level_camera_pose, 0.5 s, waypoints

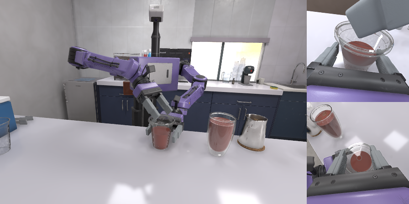R 37 184 502, 57 64 -52, -67 0 -74, 61. L 35 267 496, -45 21 -87, -89 0 46, 94. Camera 1259, 1 28 96, 100 -3 0
R509546375557564448433500426061 L509567374455521413411500546094

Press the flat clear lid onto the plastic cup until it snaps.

R504530380557564449433500426094 L515563387455521413411500546094
